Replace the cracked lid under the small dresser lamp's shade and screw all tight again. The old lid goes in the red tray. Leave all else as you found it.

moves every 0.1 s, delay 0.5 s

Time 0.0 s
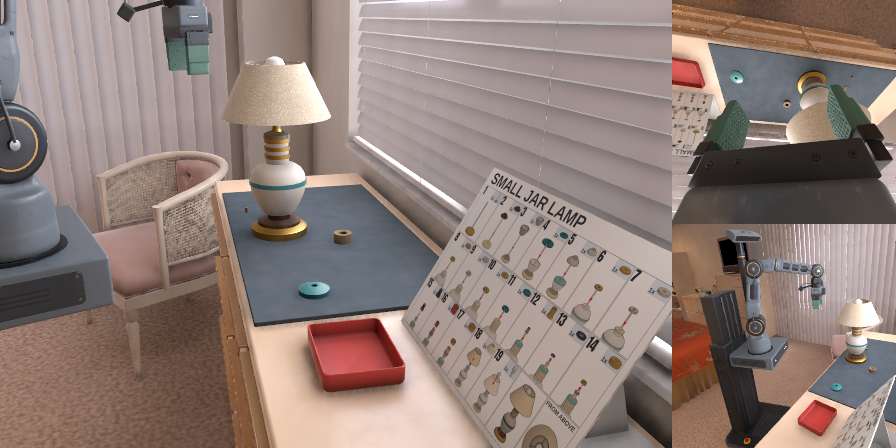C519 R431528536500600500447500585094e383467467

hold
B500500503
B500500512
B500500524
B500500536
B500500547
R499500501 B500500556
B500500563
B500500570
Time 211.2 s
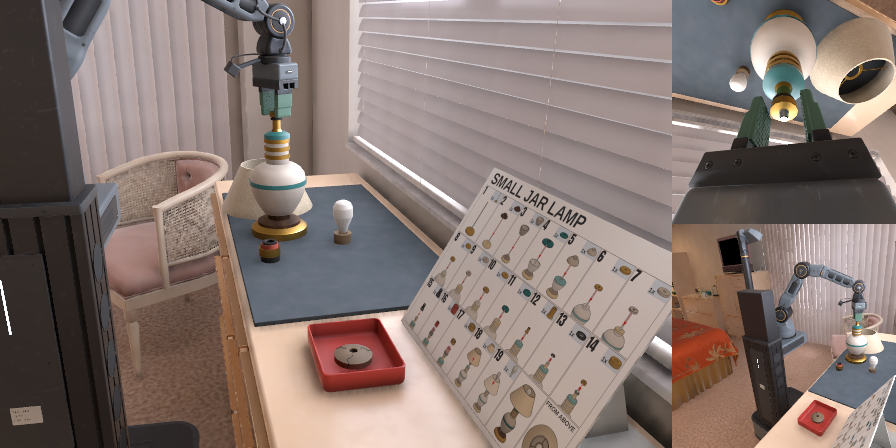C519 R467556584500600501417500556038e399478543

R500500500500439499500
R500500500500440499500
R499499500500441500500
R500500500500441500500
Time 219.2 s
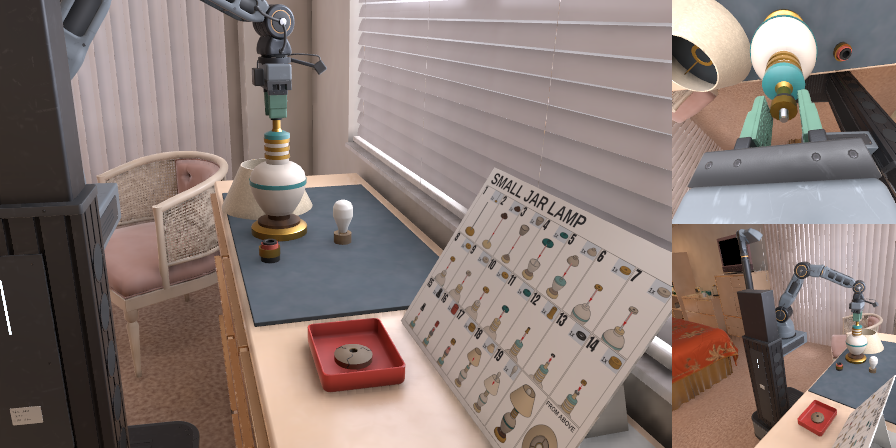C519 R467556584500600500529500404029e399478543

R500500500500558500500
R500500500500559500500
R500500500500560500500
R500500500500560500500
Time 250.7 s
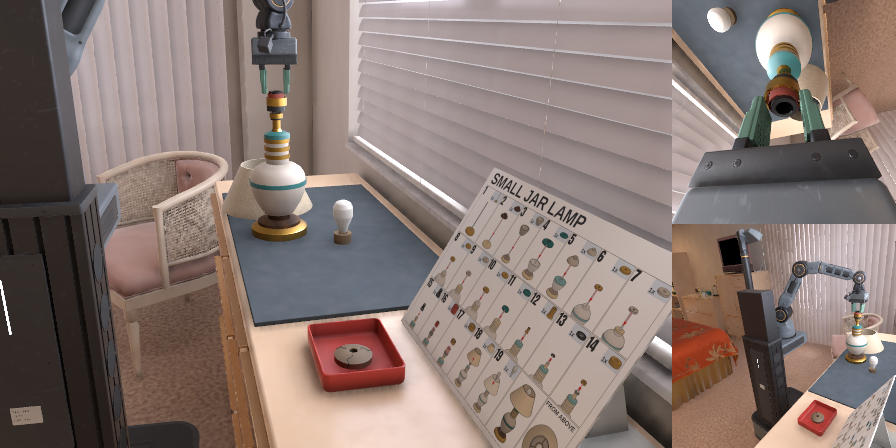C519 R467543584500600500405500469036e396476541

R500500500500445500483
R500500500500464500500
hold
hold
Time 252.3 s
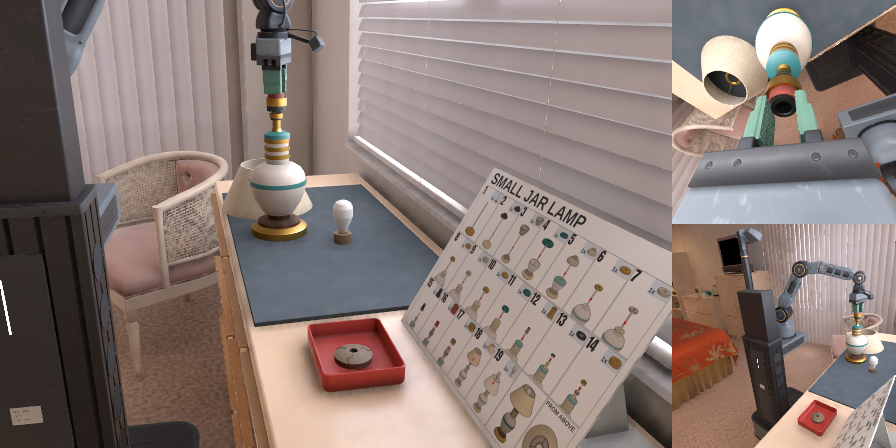C519 R467543584500600500461500408027e396476541

R500500499500560500500
R500500499500560500500
R500500499500560500500
R500500499500559500500
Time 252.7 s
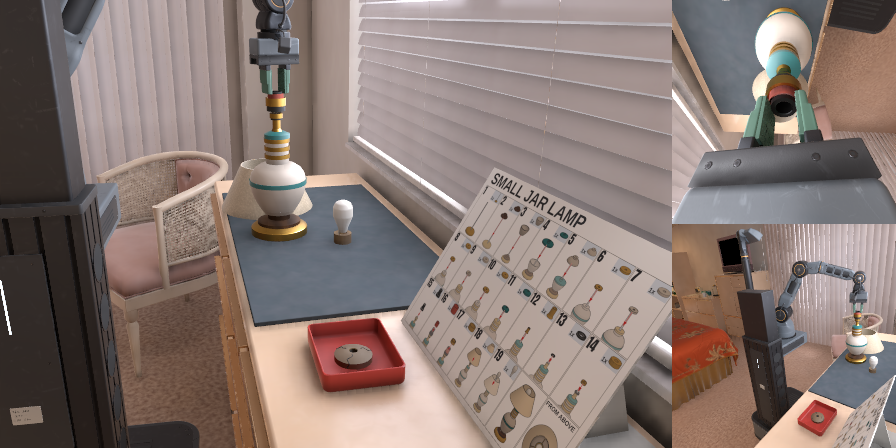C519 R467543584500600500403500474027e396476541

R500500500500559501500
R500500500500560501500
R499500500500560500500
R499500500500560500500
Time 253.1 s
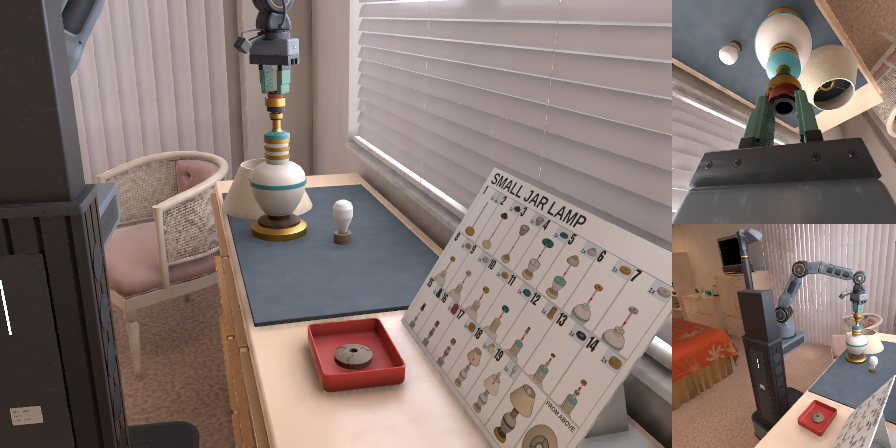C519 R467543584500600500420500560027e396476541

R500500500500560500500
R500500500500560500500
R500500500500560500500
R500500500500560500500
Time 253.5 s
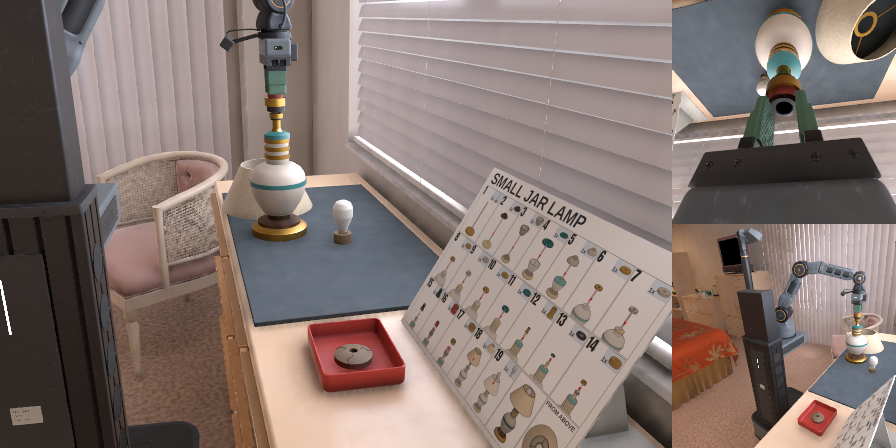C519 R467544584500600500496500600027e396476541

R500500500500560500500
R500500500500560500500
R500500500500561500500
R500500500500560500500
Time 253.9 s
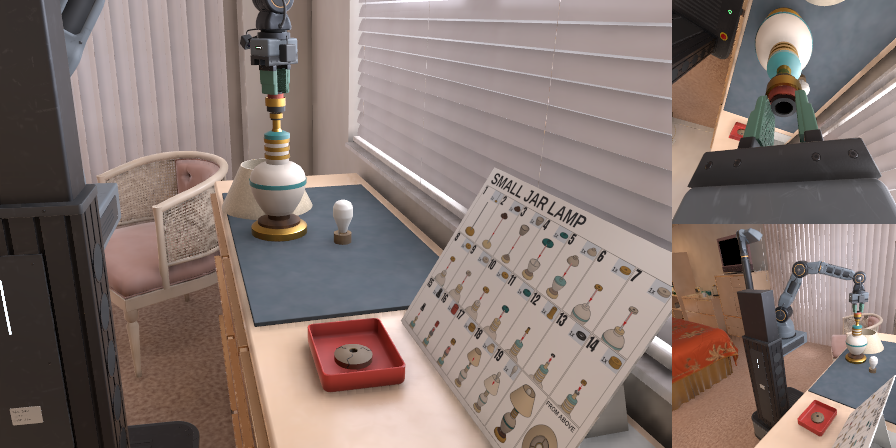C519 R467544584500600500576500565027e396476541

R500500500500556500500
R500500500500535500500
hold
hold
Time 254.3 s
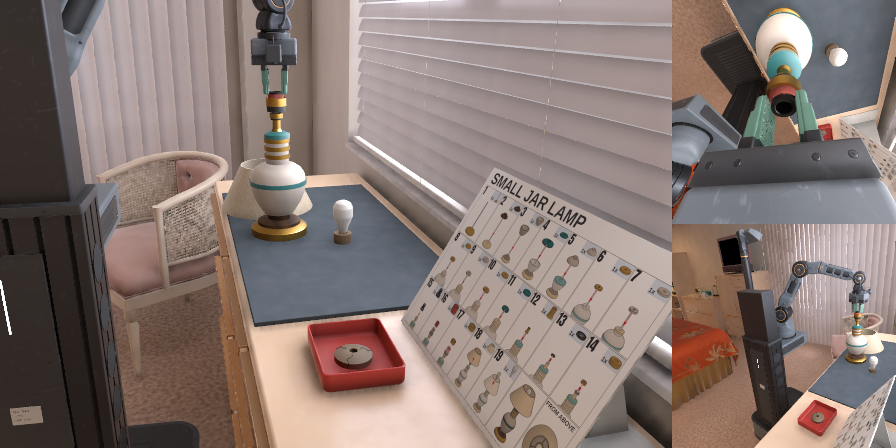C519 R467544584500600500598500481027e396476541

R500499500500500500500
hold
R500500500500500500510
R500500500500500500509
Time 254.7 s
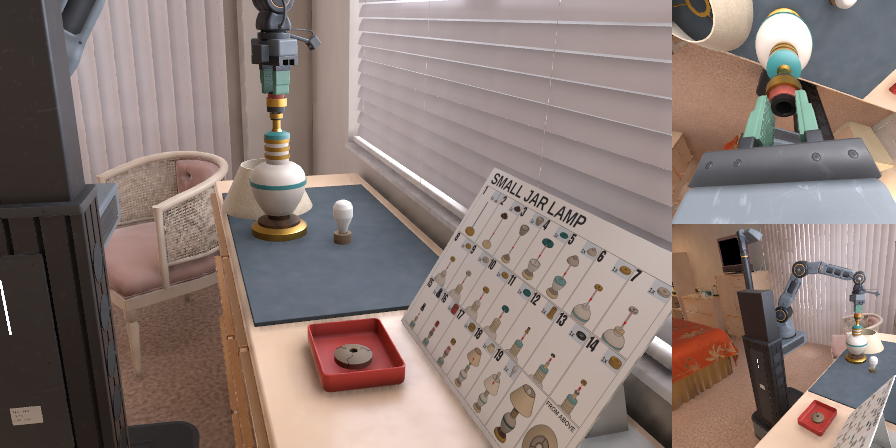C519 R467544584500600500567500425027e396476541

hold
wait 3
R500500500500496500500
R500500500500475500500
R500499500500453500500
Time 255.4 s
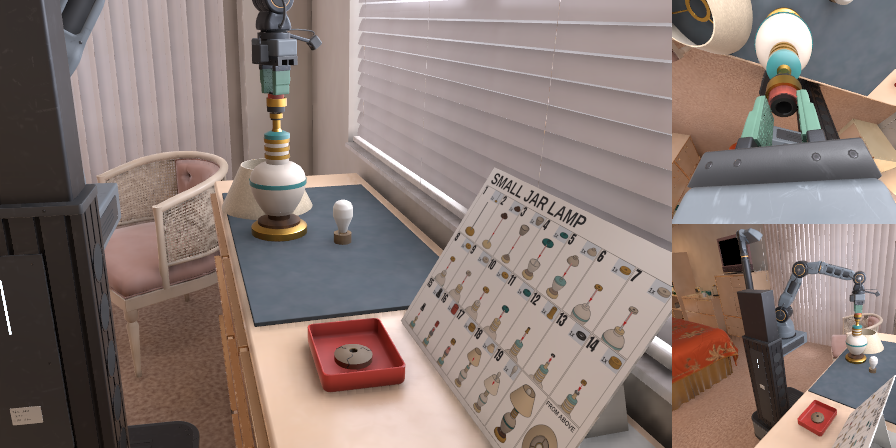C519 R467544584500600500566500425036e396476541

R500499500500443500500
R500500500500441500500
R500500500500441500500
R500500500500441500500
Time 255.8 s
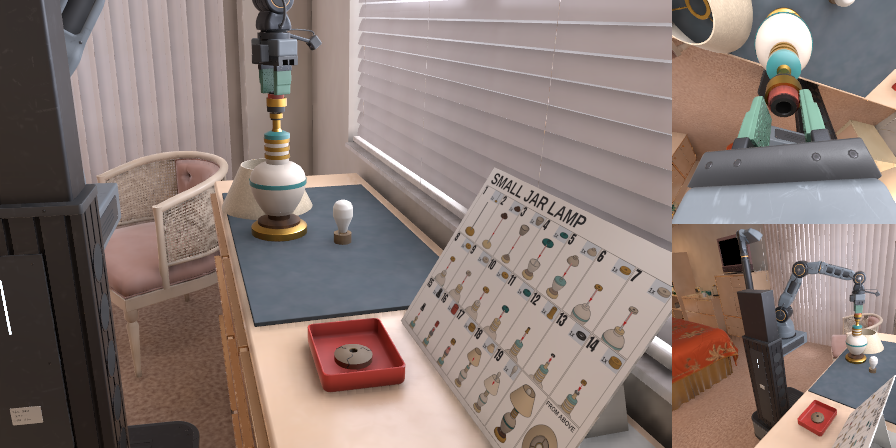C519 R467544584500600500577500436036e396476541

R500500500500441500500
R500500500500441501500
R500500500500441501500
R500500500500444500481
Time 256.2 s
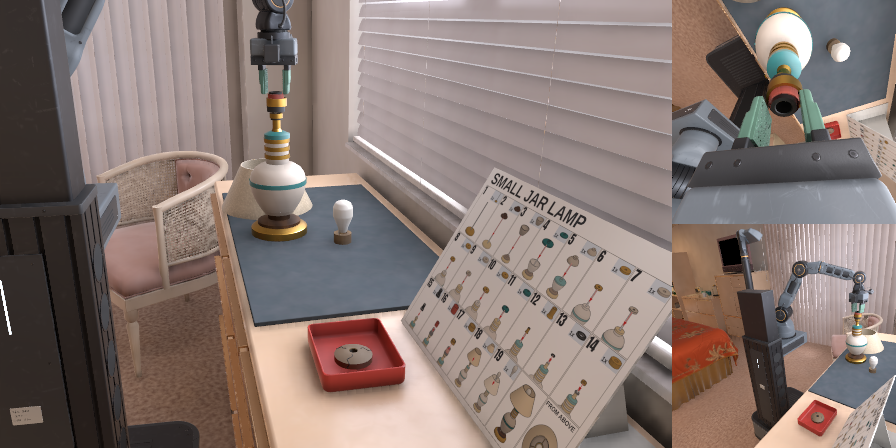C519 R467544584500600500598500518036e396476541

R500500500500465500500
R500500500500488500500
R500500500
hold
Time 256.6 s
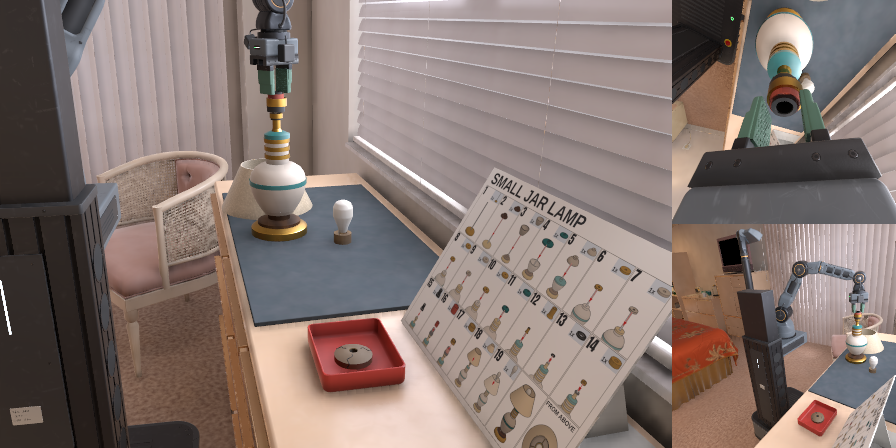C519 R467544584500600500549500587036e396476541

hold
R500500500500503500500
R500500500500518500500
R500500500500534500500
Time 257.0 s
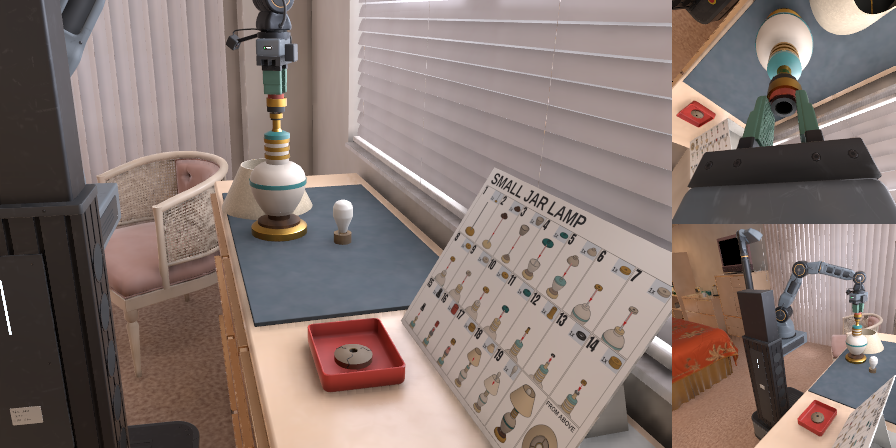C519 R467544584500600500519500598028e396476541

R500500500500541500500
R500500500500542500500
R500500500500542500500
R500500500500542500500
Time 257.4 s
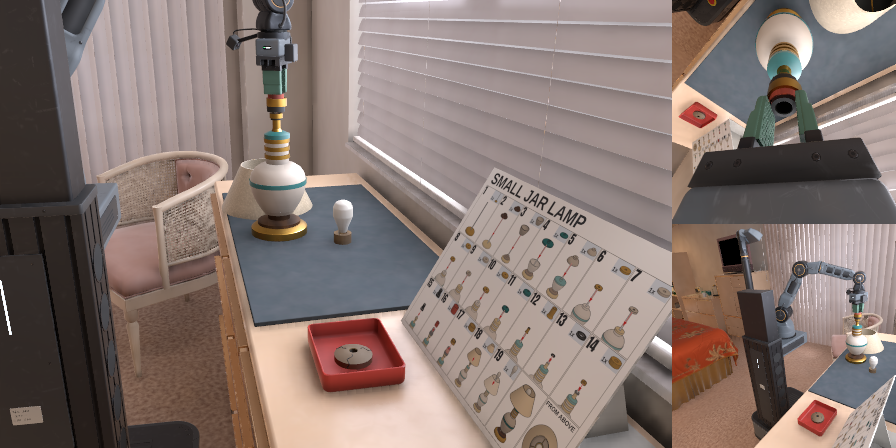C519 R467544584500600500530500595027e396476541

R500500500500539500500
R500500500500537500500
R500500500500536500500
R500500500500535500500
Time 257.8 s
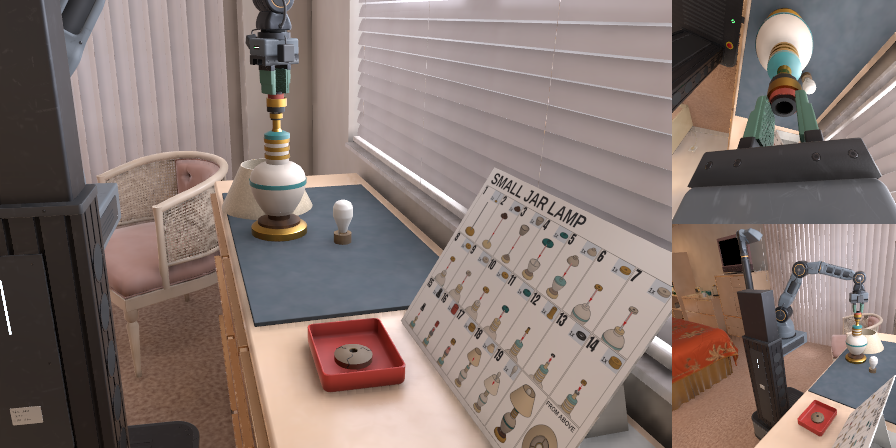C519 R467544584500600500581500559027e396476541

R500500500500536500500
R500500500500533500500
R500500500500521500500
R500500500500509500500
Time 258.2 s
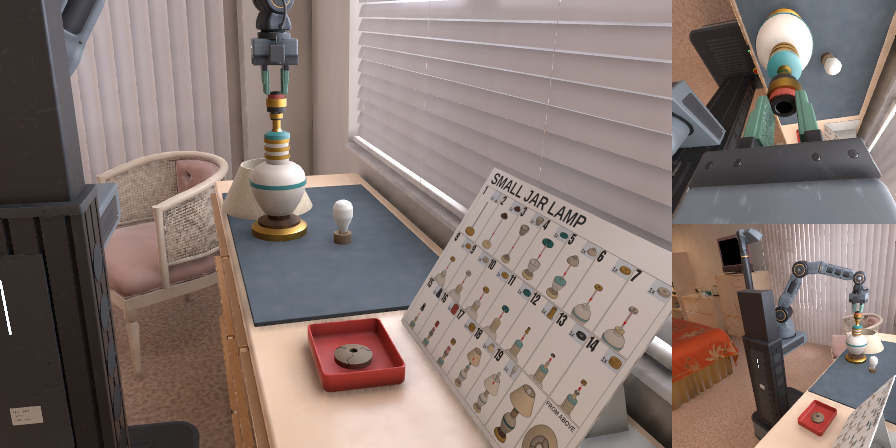C519 R467544584500600500599500514027e396476541

hold
hold
R500500500500501500512
hold
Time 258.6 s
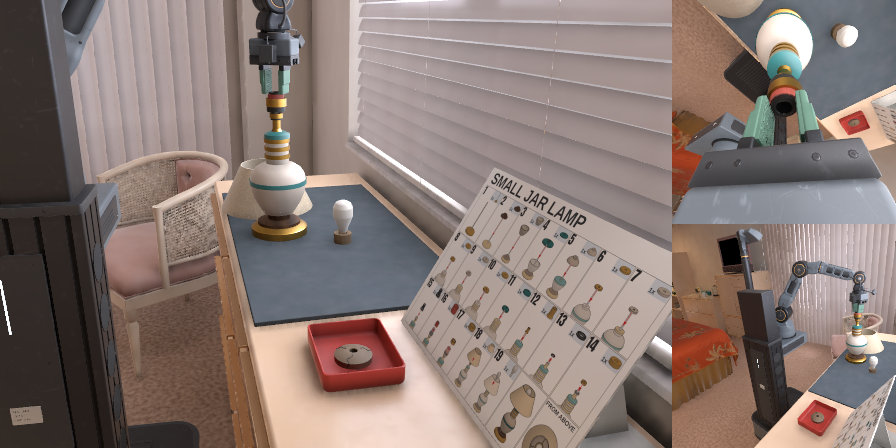C519 R467544584500600500594500466028e396476541

hold
hold
hold
hold
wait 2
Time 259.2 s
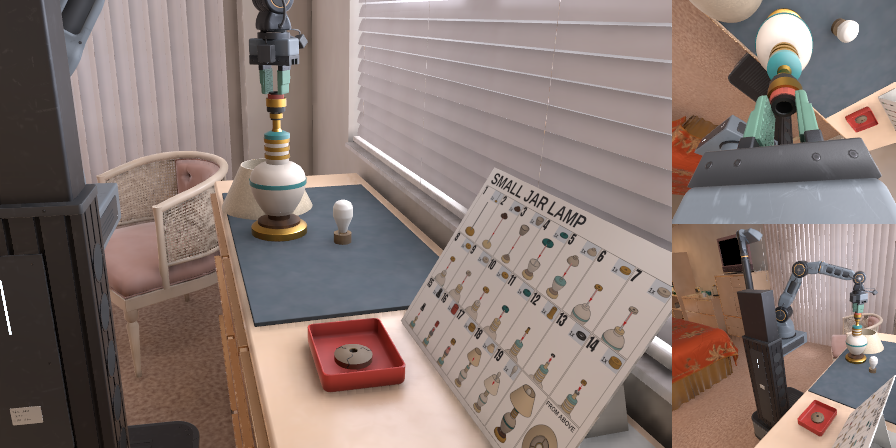C519 R467544584500600500594500465028e396476541

R500493500500500500489
R499485501499498500500
R498480509498493499500
R496481520498486499500
R493490534496475499500
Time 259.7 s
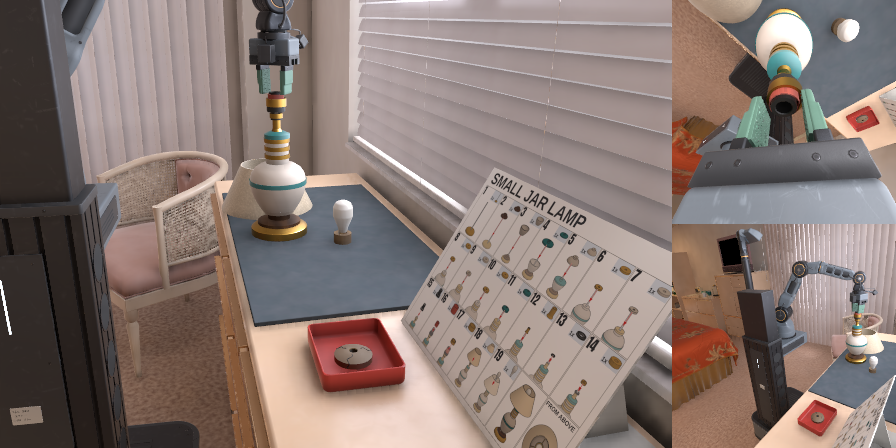C519 R467544584500600500593500464039e396476541

R491502542493465499500
R491516544491456499500
R492528540489450500500
R493535534488449502500
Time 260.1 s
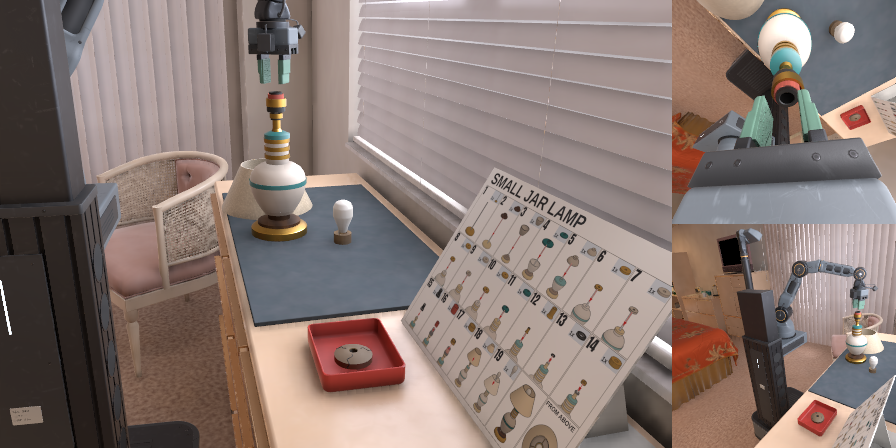C519 R466536588501600498597498474028e395476543

R494538529487449503500
R496538525487449505500
R496539523486449507500
R496543524484449509500
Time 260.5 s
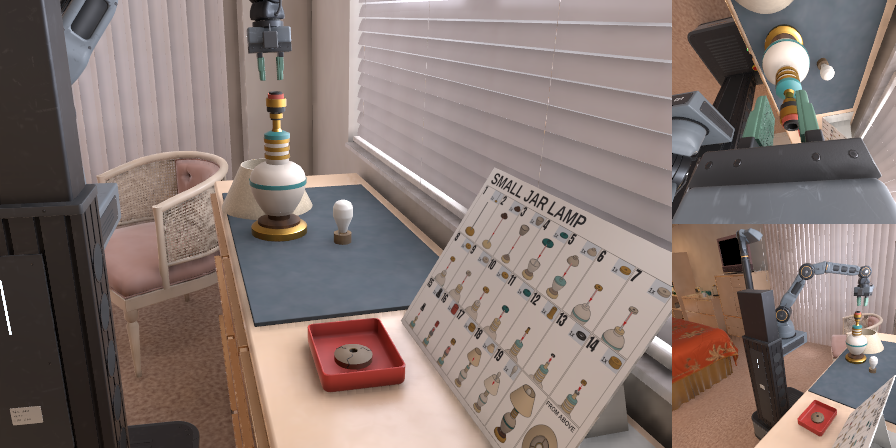C519 R463542606507599487593498536028e398482554

R496545523483451510500
R497546521484456510500
R498545517486463510500
R501540510489472508500
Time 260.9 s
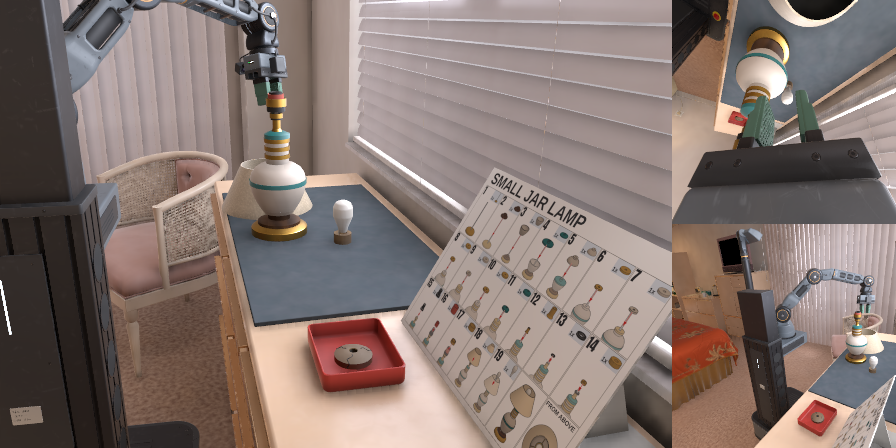C519 R461558617514596475541518589028e401492567

R503533502493481505500
R503524497496489503500
R503515496498495502500
R502507497
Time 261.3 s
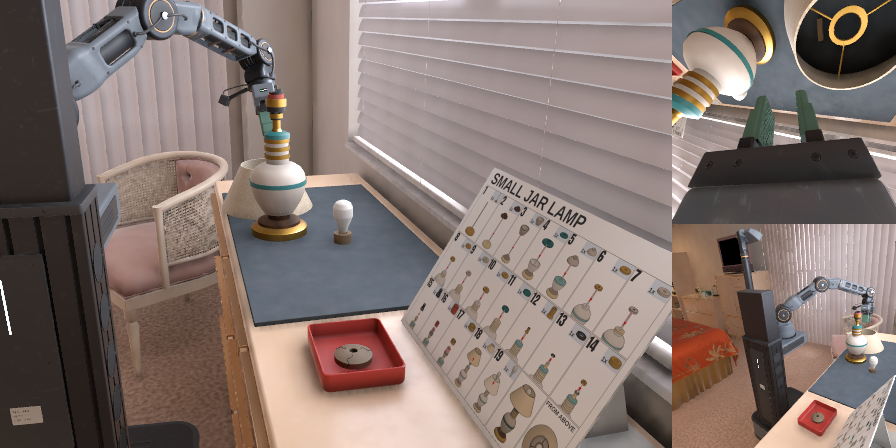C519 R460576626520591464482539590028e403504576

hold
hold
hold
R501504498
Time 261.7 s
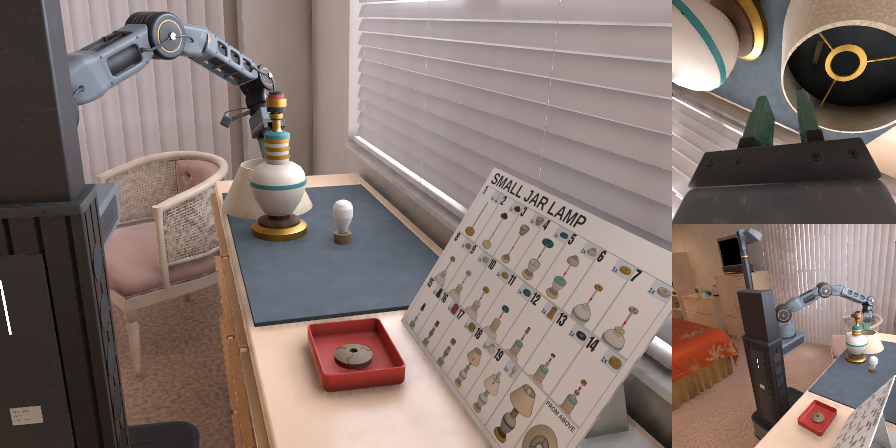C519 R461589626522589460456546578028e405514581

R503510496
R504516493
R505520491
R506521491
R505520491
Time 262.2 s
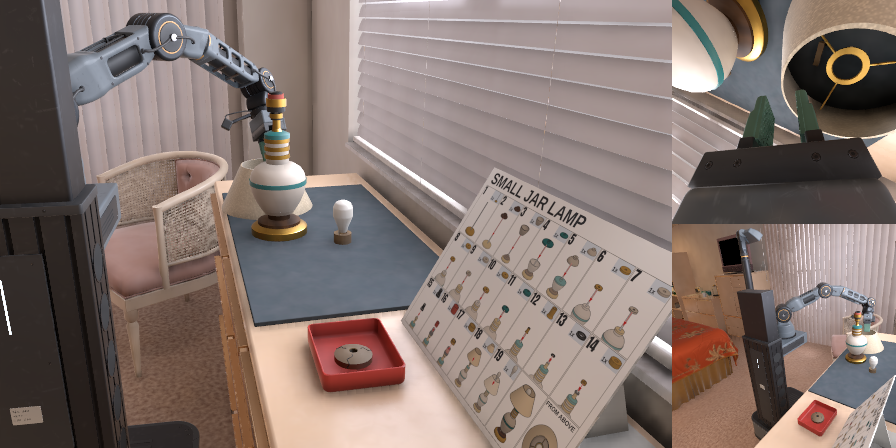C519 R461590626522589460456545578028e405514581

R503516493
R503509496
R502504498
hold
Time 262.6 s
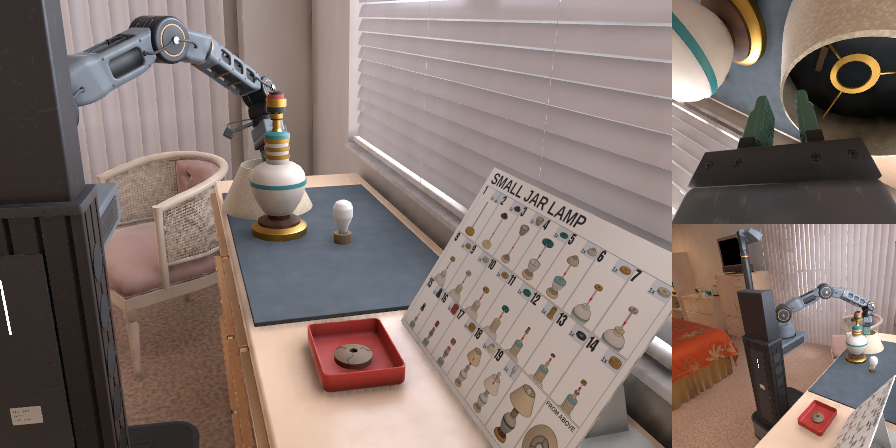C519 R463597623522589460456545578028e407517581

hold
R499500500500500500471
hold
hold
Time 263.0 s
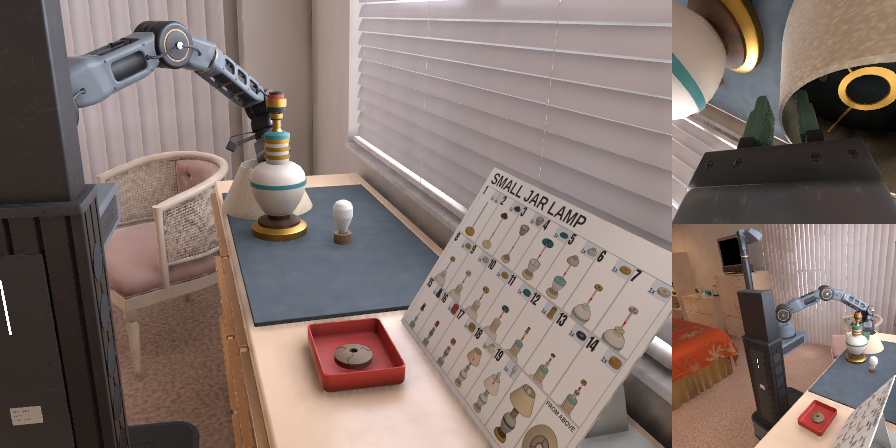C519 R464603620522589460456545578028e408519581

hold
hold
hold
hold
hold
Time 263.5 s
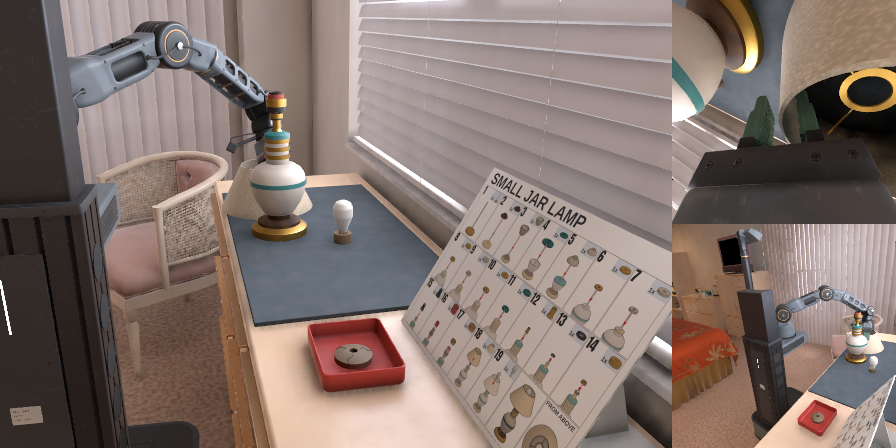C519 R464603620522589460456545578027e408518581

R501500500500500499500
hold
hold
R500493500
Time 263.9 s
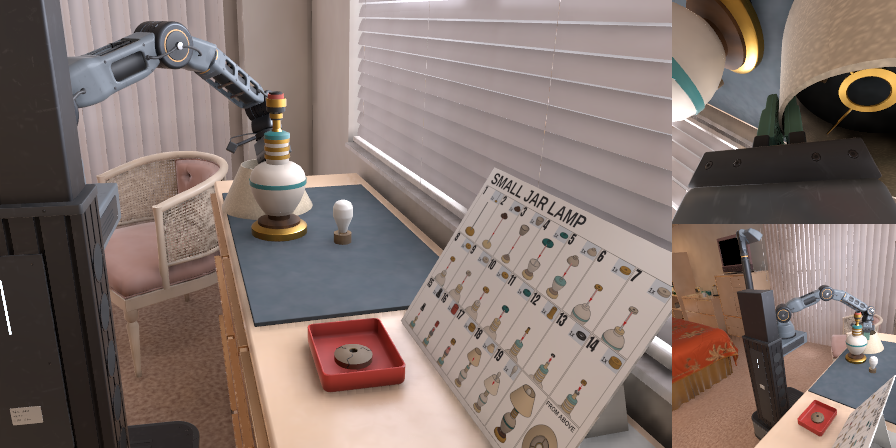C519 R464603620522589461456545578006e408518581

R500483500
R500470500
R500458500
R500446503
R499439505
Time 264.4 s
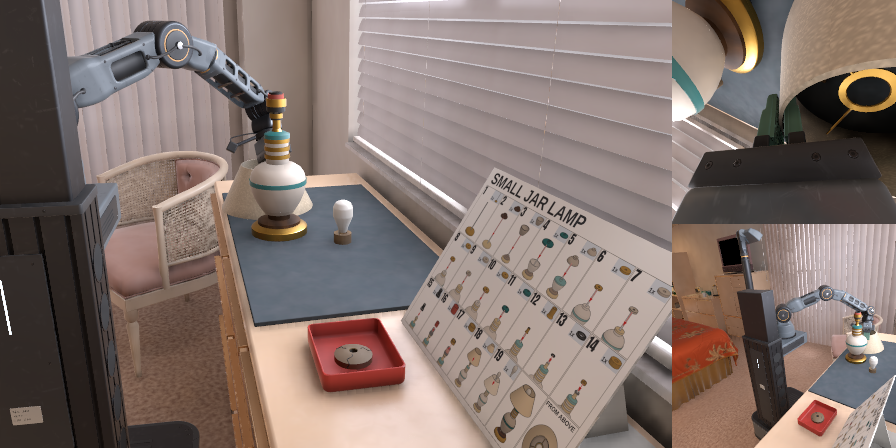C519 R464602620522589460456545578005e408518581

R499437506500499500500
R500436504
R501436501
R502437498500499500500
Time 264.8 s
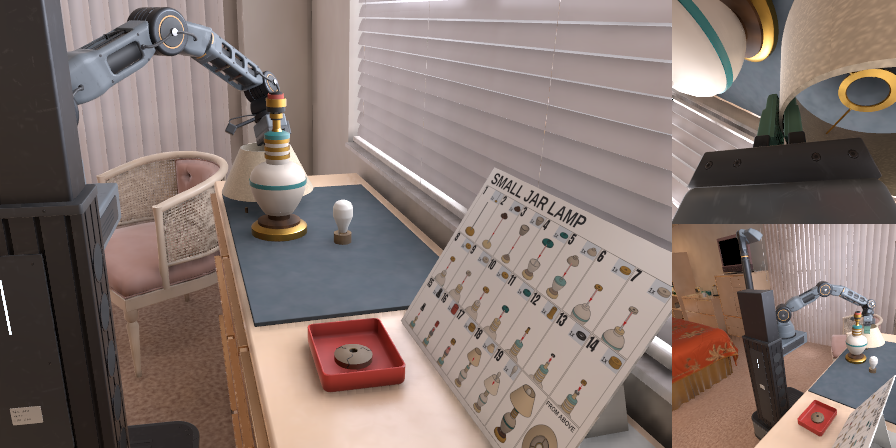C519 R464585620523589461456545578005e406509578

R503436493
R505438487500499500500
R507440479
R508444472500499500500
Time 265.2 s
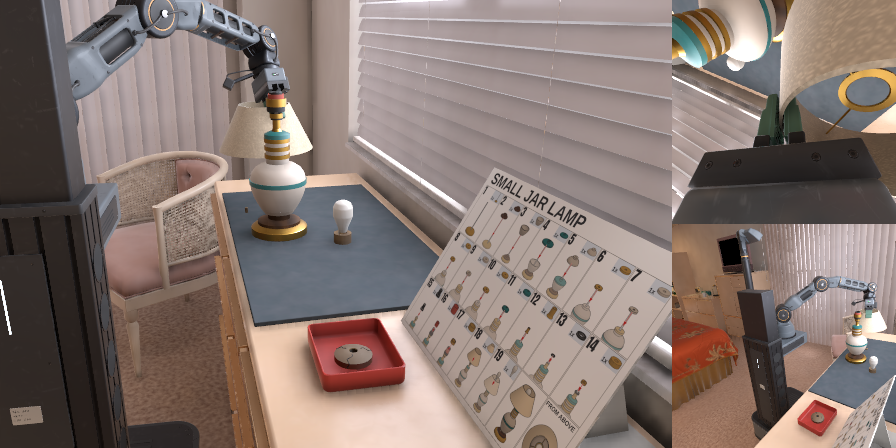C519 R464557622523589461456545577005e403502574

R509450463
R511458454500499500500
R513469446
R514480442
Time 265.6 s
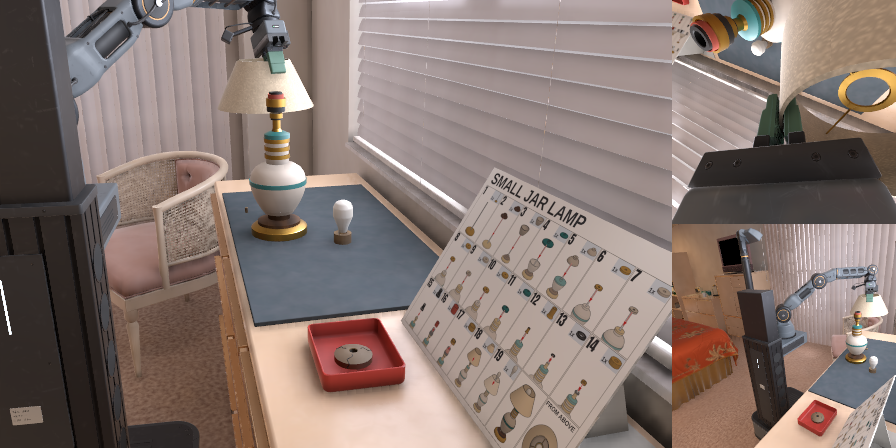C519 R466530616524589461454545577005e402496570

R514493442
R513503445500499500500
R510510454
R508514464
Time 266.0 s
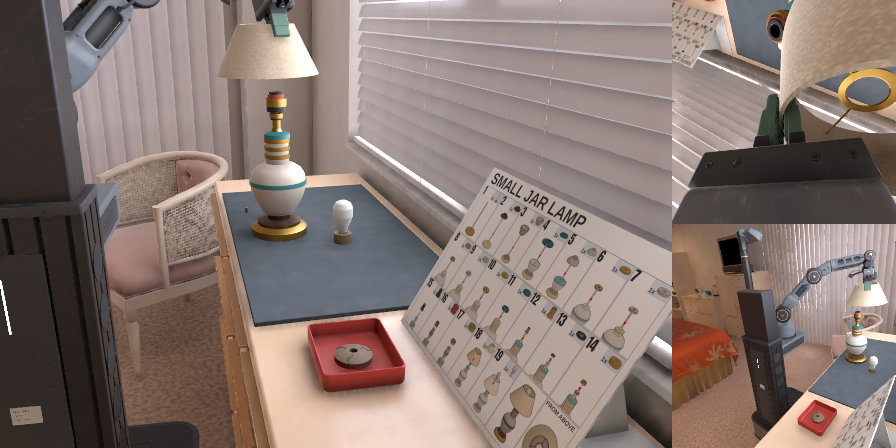C519 R471512597524589462453545576005e400485558

R505517478
R502520489
R500525497
R500528500
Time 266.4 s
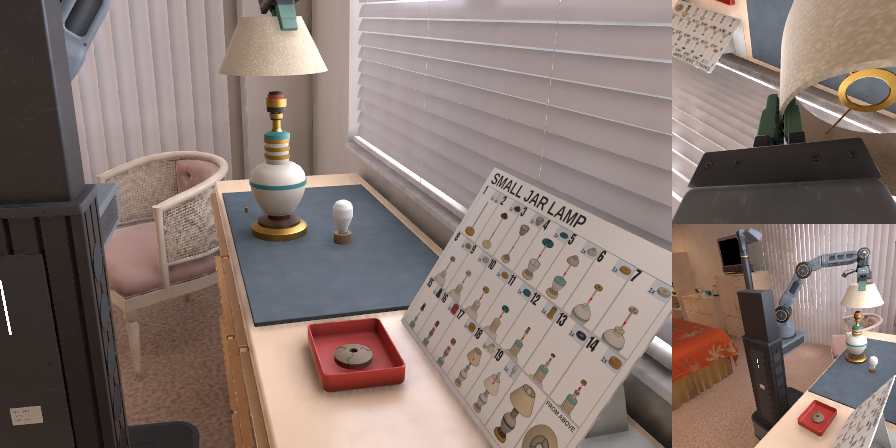C519 R475512576525589462452545575005e396478547

R500524500
R500516500
R500507500
hold
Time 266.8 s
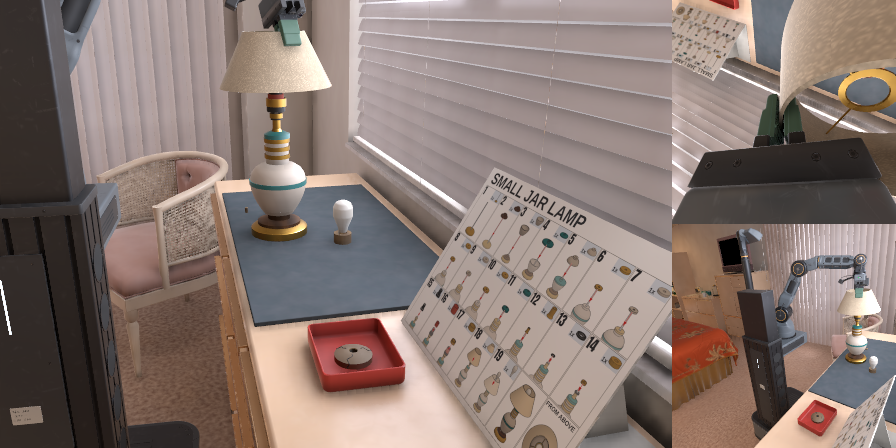C519 R477520567525589462452545575005e394475541

hold
hold
R500501500500500501500
R499504501500500502500
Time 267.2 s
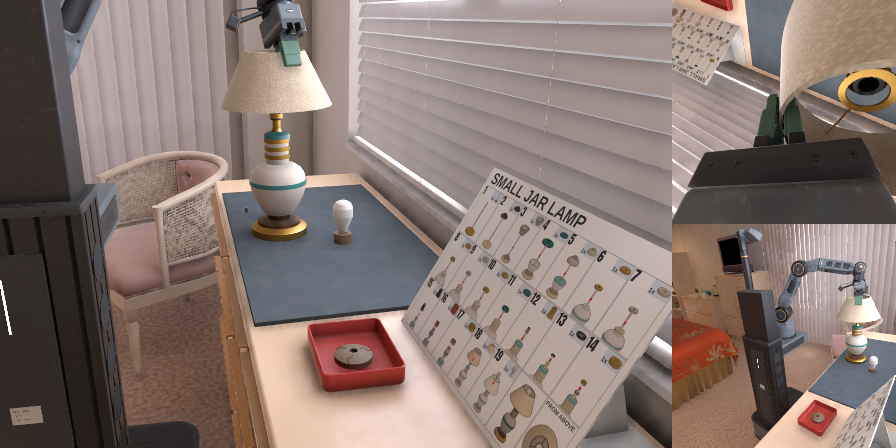C519 R477529567525589462452545575005e394475541

R499505501501500502500
R500505500
R500505500
R500505500
R500505501
R500505500
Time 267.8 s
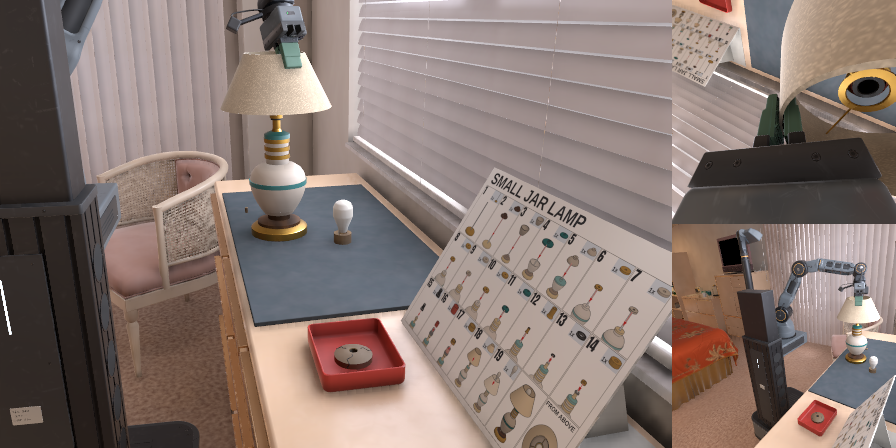C519 R477530567523590462452545575005e395475541

R500505500
R499505500
R499505500
R500505500
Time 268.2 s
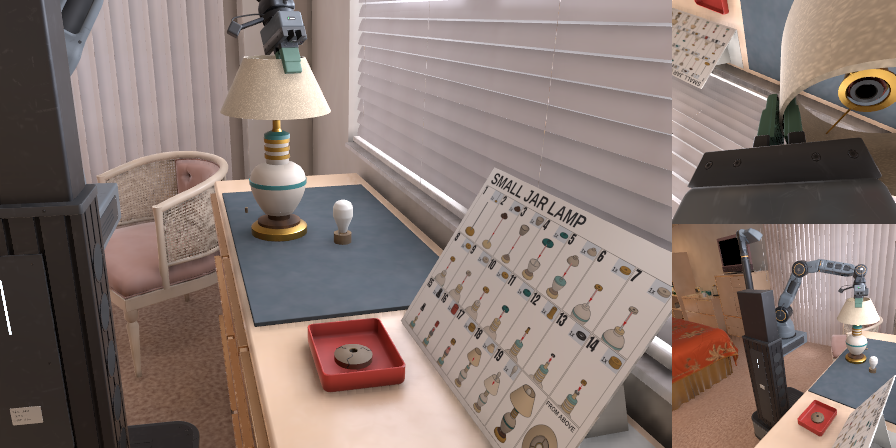C519 R477532567523590463451544576005e395476542

R500499500
hold
hold
hold
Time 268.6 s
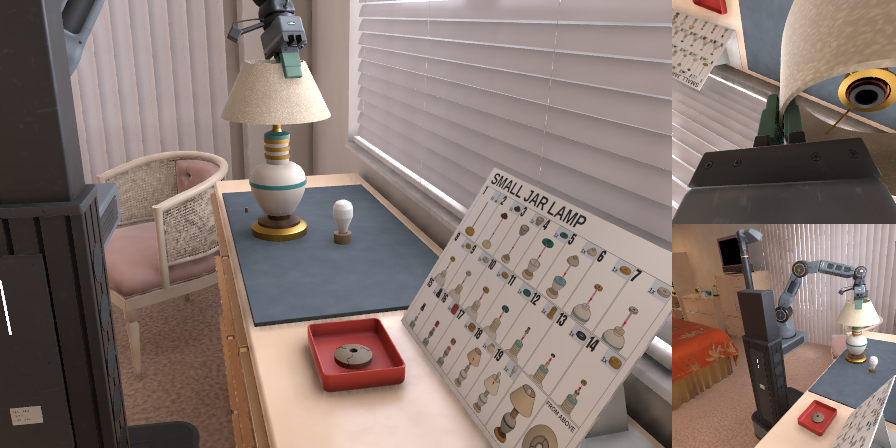C519 R477535567523590462451544576005e395476542

R500500500
hold
R500500500500500500523
hold
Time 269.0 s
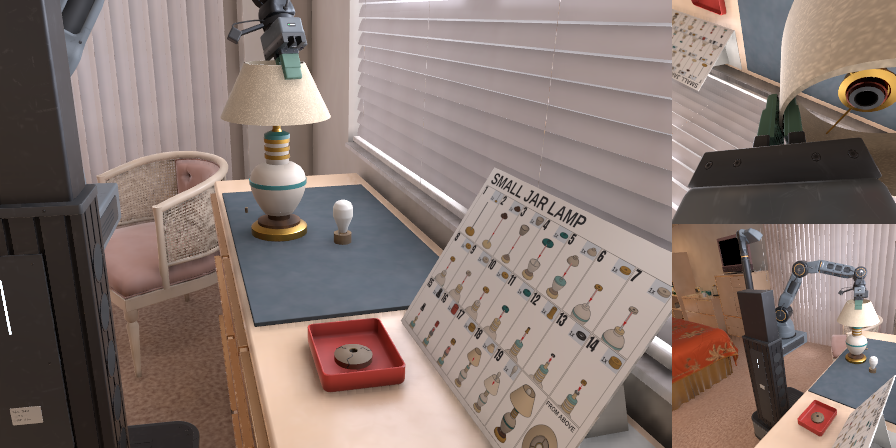C519 R477535567523590462451544576005e395476542

hold
hold
hold
hold
hold
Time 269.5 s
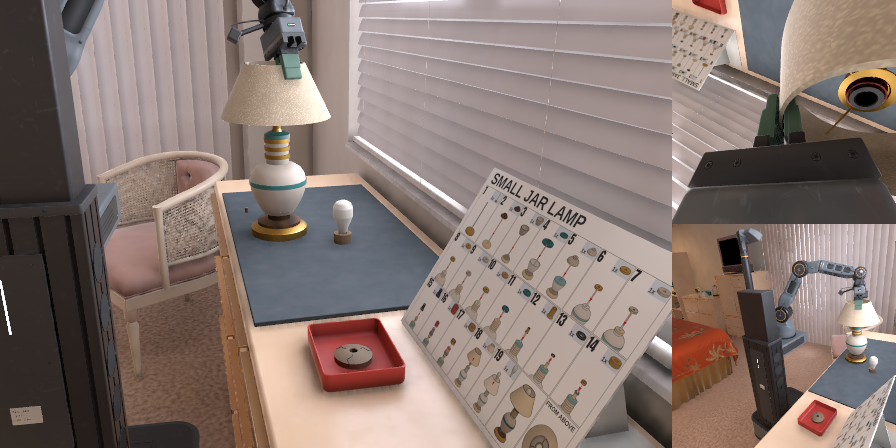C519 R477535567523590462451544575006e395476542

hold
R498494503
R496487506
R494480509
